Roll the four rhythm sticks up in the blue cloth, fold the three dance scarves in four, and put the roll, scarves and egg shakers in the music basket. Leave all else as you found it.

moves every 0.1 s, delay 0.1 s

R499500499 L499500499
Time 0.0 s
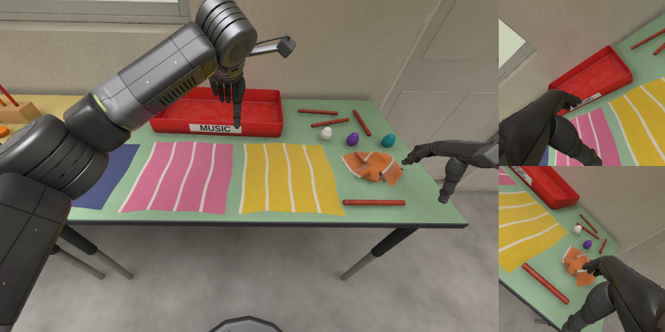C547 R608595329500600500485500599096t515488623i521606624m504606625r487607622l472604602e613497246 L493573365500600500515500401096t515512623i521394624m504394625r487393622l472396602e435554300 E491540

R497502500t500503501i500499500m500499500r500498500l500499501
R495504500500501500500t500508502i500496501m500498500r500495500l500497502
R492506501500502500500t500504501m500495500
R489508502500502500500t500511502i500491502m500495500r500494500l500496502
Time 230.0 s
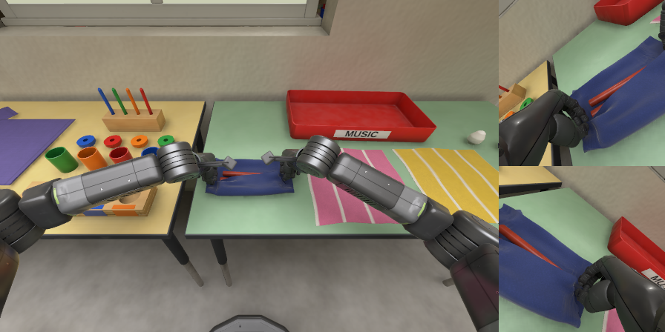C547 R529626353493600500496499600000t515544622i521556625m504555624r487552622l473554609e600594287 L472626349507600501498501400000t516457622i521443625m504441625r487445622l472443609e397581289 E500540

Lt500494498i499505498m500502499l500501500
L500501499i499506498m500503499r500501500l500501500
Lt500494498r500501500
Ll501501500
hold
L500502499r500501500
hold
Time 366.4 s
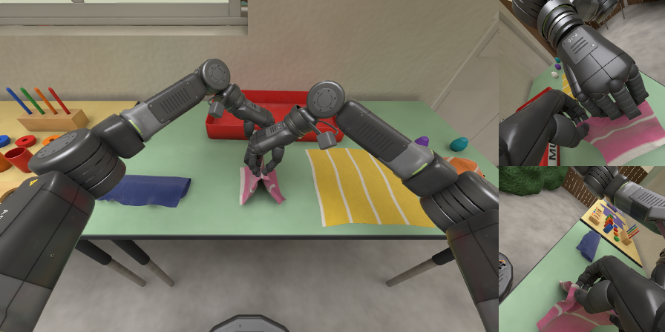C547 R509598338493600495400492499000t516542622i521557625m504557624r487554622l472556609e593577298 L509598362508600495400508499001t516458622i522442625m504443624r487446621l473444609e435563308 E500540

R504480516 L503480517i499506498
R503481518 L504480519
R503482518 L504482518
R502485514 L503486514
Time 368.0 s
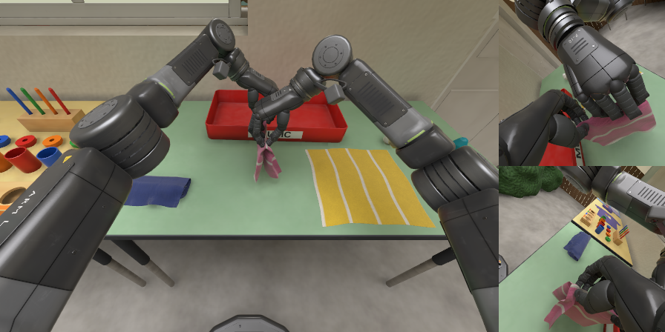C547 R512586349492600494400492499000t516542622i521557625m504557624r487554622l472556609e587570302 L512586373508600495400508499001t516458622i521442625m504443624r487446621l473444609e456551308 E500540

hold
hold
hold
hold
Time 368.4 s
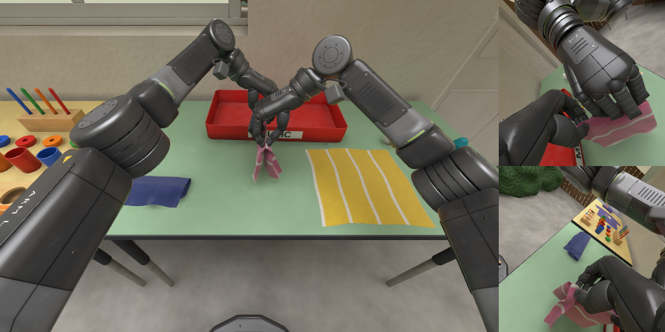C547 R512586349492600494400492499000t516542622i521557625m504557624r487554622l472556609e587570302 L512586373508600495400508499001t516458622i521442625m504443624r487446621l473444609e455551308 E500540

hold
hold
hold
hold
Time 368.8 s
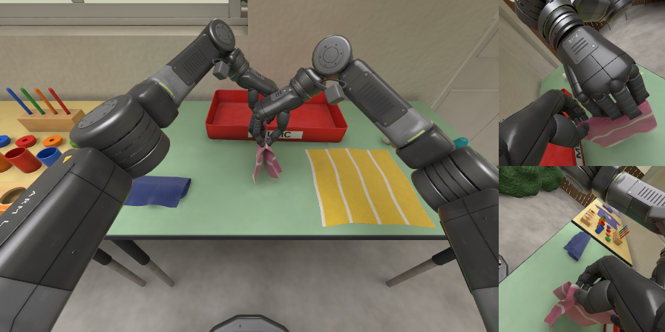C547 R512586349492600494400492499000t516542622i521557625m504557624r487554622l472556609e587570302 L512586373508600495400508499001t516458622i521442625m504443624r487446621l473444609e455551308 E500540

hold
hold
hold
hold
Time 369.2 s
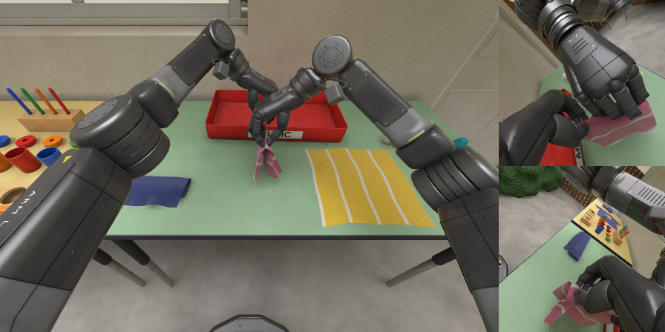C547 R512586349492600494400492499000t516542622i521557625m504557624r487554622l472556609e587570302 L512586373508600495400508499001t516458622i521442625m504443624r487446621l473444609e455551308 E500540

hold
R499501498 L499501498
R497505498 L496505498500501499500
R494510498500500499500 L493511499500501498500
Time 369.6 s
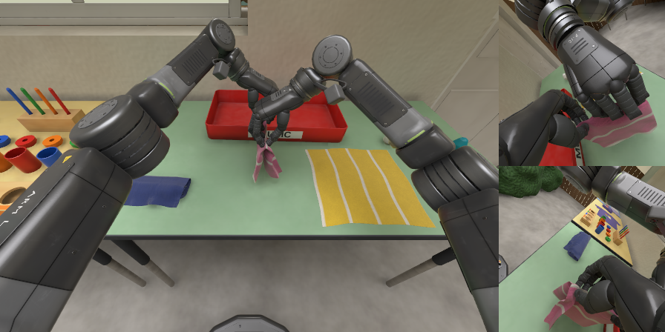C547 R512587349492600494400492499000t516542622i521557625m504557624r487554622l472556609e587570302 L511586373508600495400508499001t516458622i521442625m504443624r487446621l473444609e455551309 E500540

R490514499500501498500 L490515499500500497500
R487516499501501497500e494501503 L487516498500500497500
R483516499501500496500 L483515498500500496500e474513501
R480514498500500496500 L480514499500500496500e475511500
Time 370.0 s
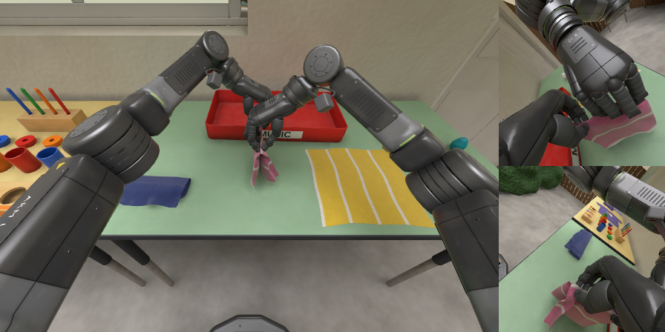C547 R508592348495600494400495500000t516542622i521557625m504557624r487554622l472556609e586571303 L508592373511599495401511500000t516458622i521442625m504443624r487446621l473444609e448556309 E500540

R478512498500500496500 L477513499500500496500
R477513499500500495500 L476514498500500495500
R478513499500500496500 L477513499500500495500
R479515499501500496500 L479515499500500496500
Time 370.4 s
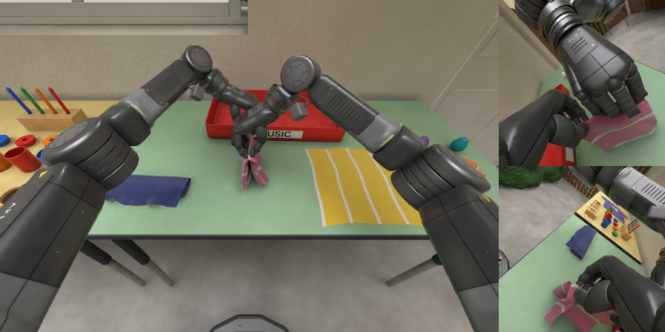C547 R500597348501600494400501499000t516542622i521557625m504557624r487554622l472556609e579571305 L500597373517598495401517500000t516458622i521442625m504443624r487446621l473444609e438561309 E500540

R480517499501500497500 L481516499500500497500
R480517499500500497500 L481518499499500497500
R481518499500500497500 L481518499500500497500
R482518499500500497500 L481518499500500497500
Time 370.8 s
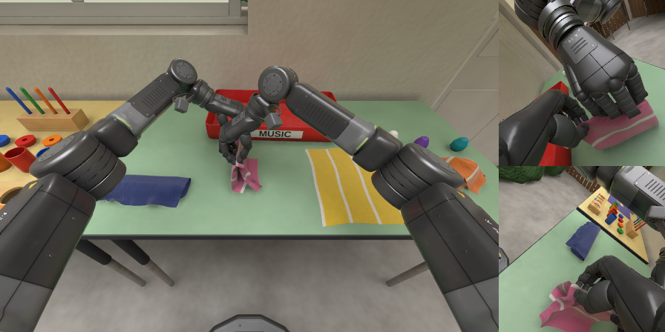C547 R492603348506600494400506499000t516542622i521557625m504557624r487554622l472556609e571572307 L492603373522597495402522500000t516458622i521442625m504443624r487446621l473444609e431567307 E500540

R482518499501500497500 L481517499500500497500
R481517499 L481518499500500497500
R481517499500500498500 L481518499500500498500
R482517499500500498500 L482517499500500498500
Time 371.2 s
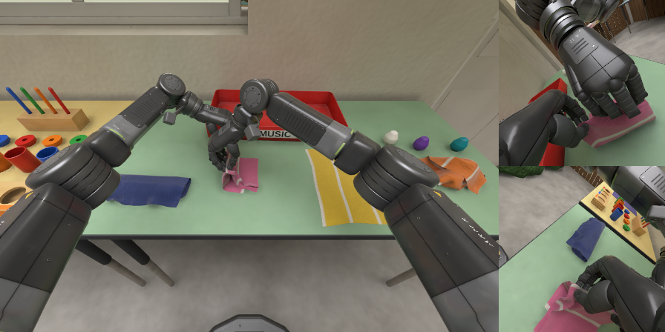C547 R485610348510599495400510499000t516542622i521557625m504557624r487554622l472556609e564574307 L484610373526596495404526500000t516458622i521442625m504443624r487446621l473444609e427572305 E500540

R481518499500500497500 L482517499500500498500
R481517499 L481517498500500498500
R480516499501500498500e480500499 L480516499500500498500
R481516498e481496500 L481516499
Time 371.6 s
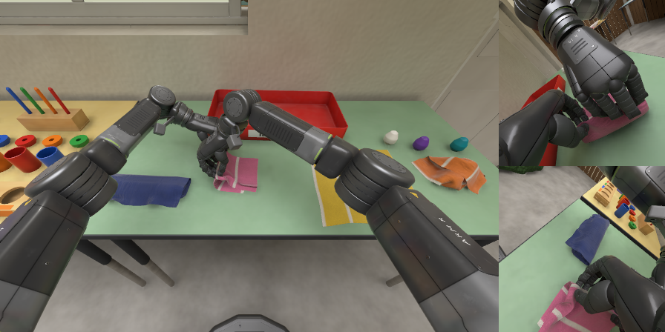C547 R477617348513599494401513499000t516542622i521557625m504557624r487554622l472556609e555575307 L477617373529596495404529500000t516458622i521442625m504443624r487446621l473444609e425575304 E500540

R482514499e482494500 L482515499
R484512499500500500500e484494500 L484512499
R486509499e486495500 L487510499
R490507499e490496500 L490507499
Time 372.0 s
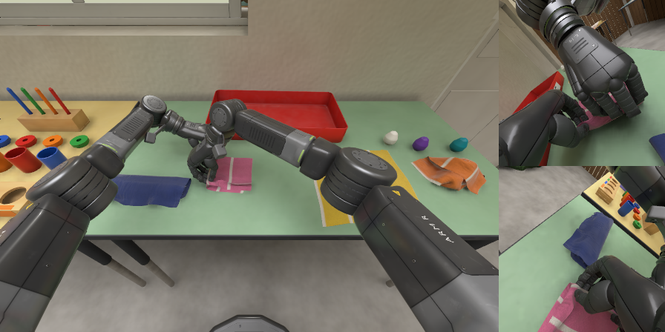C547 R470623348515599495401515499000t516542622i521557625m504557624r487554622l472556609e548573307 L469623373530595495405530500000t516458622i521442625m504443624r487446621l473444609e424577304 E500540

R494504499 L494503499
hold
hold
L501500499
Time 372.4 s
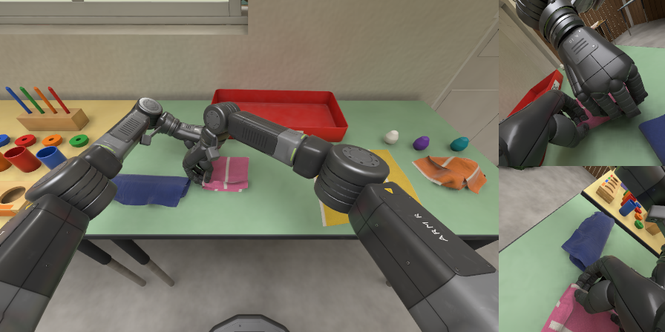C547 R467625348515599495401515499000t516542622i521557624m504557624r487554622l472556609e545572307 L466625372530595494405530500000t516458622i521442625m504443624r487446621l473444609e424577303 E500540

hold
hold
hold
L501500499
hold
L501500499
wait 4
R501499499t500506498m500498500e501496501 Lt501494498m500502500
Rt500501500i500498500m500500501r500502500l500502500e501495501 L501499499t500499500i500503499m500500501r500497500l500497500
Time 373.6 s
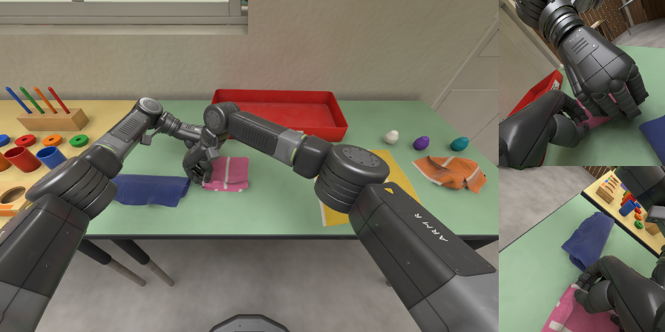C547 R467625348515599495401515499000t516542622i521557624m504557624r487554622l472556609e545572307 L466625372530595494405530500001t516458622i521442625m504443624r487446621l473444609e424577303 E500540

R500498499t499492502i500504501m500504501r500508500l500506500 L501498499t499509502i500497501m500496501r500492500l500493500
R500498499t499489502i500506501m500506501r500508500l500506500 L500497499t499511502i500495501m500494501r500491500l500493500
R500496499t499487502i500507501m500506501r500508500l501507500 L500496499t499512502i500493501m500493500r500492500l500492500
R501495499t500491501i500506500m500506500r500506500l500508500e501494501 L500494499t500509501i500494500m500494500r500494500l500493500
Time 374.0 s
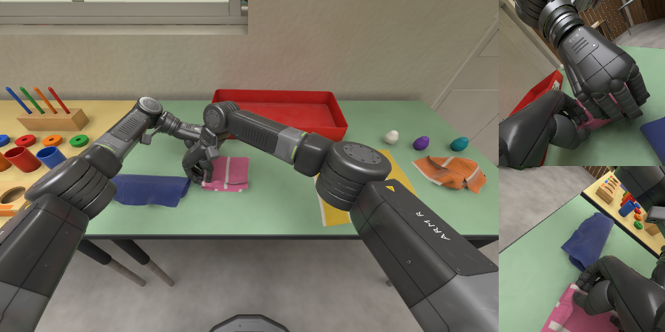C547 R467624348515599495401515499012t515534624i521561625m504562625r487561622l472561609e545571307 L466624372530595494405530500012t515466624i521439625m504438625r487439621l473438609e424577303 E500540

R503487498500501501500t500496500i500503500m500503500l500506500 L501487498500498502500t500504500m500497500
R508476497500502503500t500494500i500506500m500506500r500506500l500507500 L501475497500495505500t500506500i500494500m500495500r500494500l500494500e474491494
R514470496501505505500t500497500i500503500m500503500r500503500l500503500 L501470495500491507500t500503500i500496500m500497500r500496500l500496500e466488490
R519474495501509505500t500494500i500505500m500505500r500505500l500505500 L502474492499487507500t500505500i500495500m500495500r500495500l500495500
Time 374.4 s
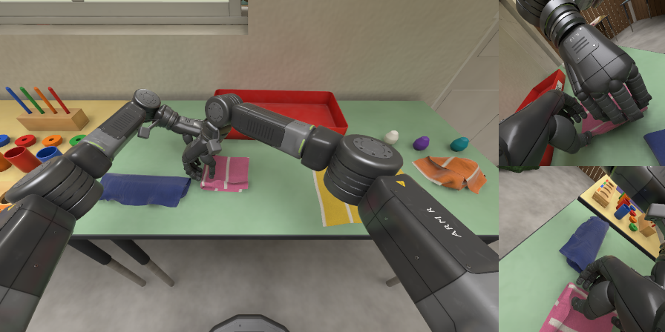C547 R469616347511599495401511502027t515526624i521568626m504568626r487568622l472570609e552567308 L466615372525597496403524494028t515474624i521432625m504432625r487431621l472429609e416574301 E500540

R524483496501513504500t500497500 L502483490499484506500
R528490496500516503500t500497500i500503500m500503500r500504500l500504500 L501490490499483504500t500503500i500497500m500497500r500497500l500497500
R531494496500517503500t500498500i500502500m500502500 L501494489499482503500t500503500i500498500m500498500l500498500
R532496496501517503500 L501496488499481502500
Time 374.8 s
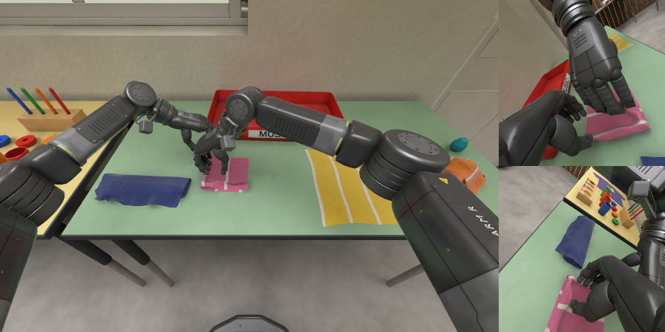C547 R478611346506600494402507520033t515523624i521571626m504571626r487572622l472574609e564566309 L466611369519598499405518474034t515477624i521429625m504429625r487428621l472426609e405573296 E500540

R534497496501518502500t500498500i500502500m500502500r500501500l500501500e542494492 L501496488499481502500i500499500m500499500r500499500l500499500
R534497497500518502500i500501500e540493490 L501497488499481502500m500499500l500499500
R535498498500518502500t500498500i500501500r500501500l500501500e537495489 L502498488499481502500t501501500i500499500m500499500r500498500l500498500
R534499498501517502500e535497487 L502498488499482502500l500499500e485487490
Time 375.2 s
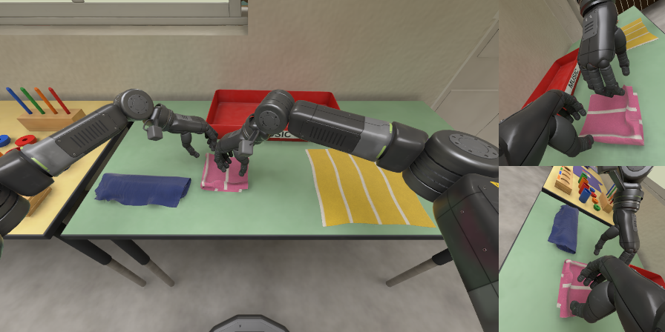C547 R491609345501600495410503544037t515521624i521573626m504573626r487573622l472575609e582564305 L467609365515599502415514449037t514479624i521427625m504427625r487427621l472425609e396571290 E500540

R532500498501517502500i500501500m500501500r500501500l500502500 L501499489498482502500t500501500i500499500m500499500l500499500
R529499498501518502500 L501499489498482502500t500501500
R526500499500518501500 L501500490498482502500
R525501500500518501500 L502500491499482501500
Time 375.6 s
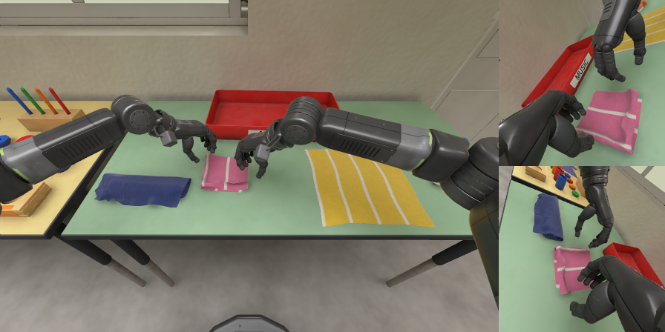C547 R503609345497600496424500565039t515520624i521574626m504574626r487574622l472577610e595563300 L467609361512599504430511429039t515480624i521426625m504426625r487425621l472424609e390567287 E500540

R524501501500519500500r500501500 L502501491498482501500t500501500i500499500m500499500l500499500
R523501501501519500500 L503502491498483501500
R522501502501519500500 L504501492498483501500
R522503503500519500500 L505502491498483501500
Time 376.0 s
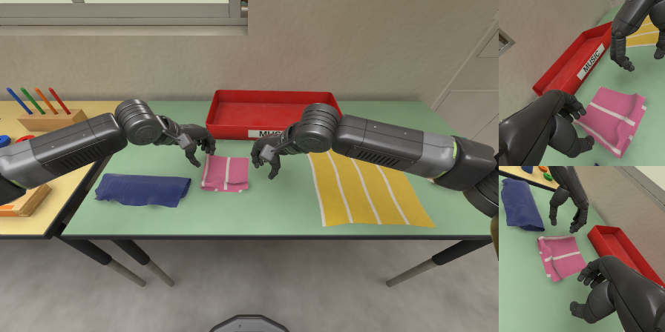C547 R513609346495600498443499582039t515520624i521574626m504574626r487575622l472577610e602563296 L467609358509600504449508414040t515481624i521426625m504425625r487425621l472423609e389565286 E500540

R522503504500519500500t500499500i500501500e508498495 L506502491498483501500r500499500
R521503505500519500500 L506503492498483501500e506499506
R520503505501518500500 L505503493499483501500e508499507
R518504505501518499500 L505503493499483501500e509500508
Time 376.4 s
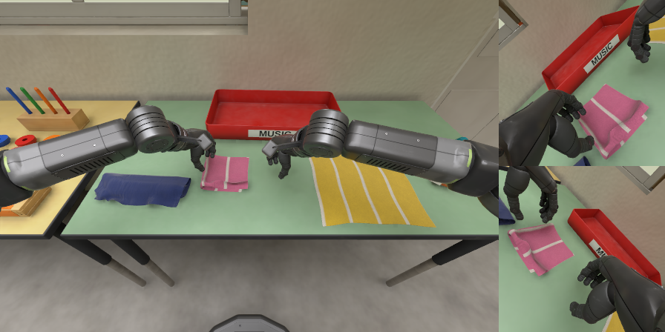C547 R522610348494600500470498595040t514519624i521575626m504574626r487575622l472577610e606563293 L470610354507600503474505404040t515481624i521425625m504425625r487425621l472423609e392565288 E500540

R517505505500518499500m500501500 L506505493498484500500e511502509
R515505506500517500500 L506505494498485500500
R512504506500514500500 L506504494499488501500
R510504504500511500500 L504504495499490501500
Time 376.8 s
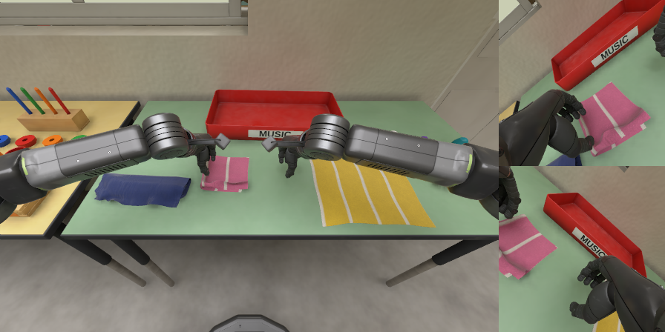C547 R528612350494600501491498600041t514519624i521575626m504575626r487575622l472577610e606563293 L472612352506600503493503400040t515481624i521425625m504425625r487425621l472423609e395566291 E500540

R506502502500507500500 L502503497499493501500
hold
hold
R500501499 L500500499
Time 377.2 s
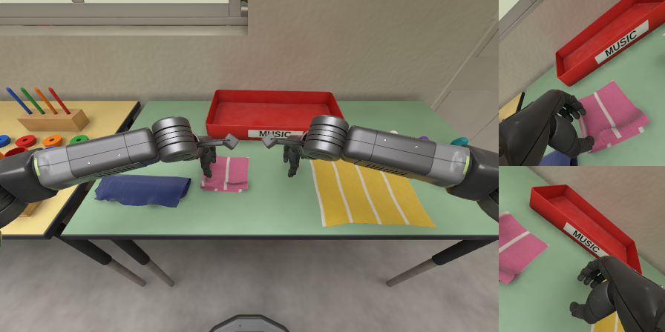C547 R530613352494600501499499600041t514519624i521575626m504575626r487575622l472577610e606564293 L473613351505600502501502400041t515481624i521425625m504425625r487425621l472423609e397566293 E500540

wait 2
B500495500
B500486500
R502500499501501500500 B500476501
B500466501
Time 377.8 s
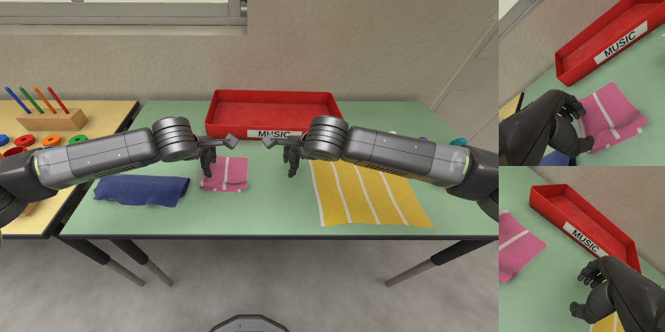C547 R531613352495600501499499600041t514519624i521575626m504575626r487575622l472577610e607564293 L473613351505600502500502400041t515481624i521425625m504425625r487425621l472423609e398566293 E500540

R501500499500500500500 B500457501
R501501500 B500450501
B500444501
B500440501
